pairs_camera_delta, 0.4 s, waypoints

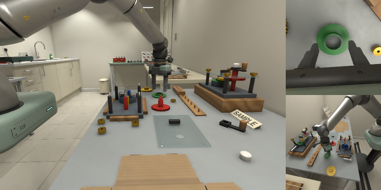R 87 -36 786, 1 96 28, 75 17 -64, 60. Base. Camera 1029, -1 -96 -28

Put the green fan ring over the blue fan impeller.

position x=+0 y=+21 z=+6 rotation rx=-0.1 ry=+0.0 rz=+0.0 | base forward=+0 left=+0 turn_left=+0.0
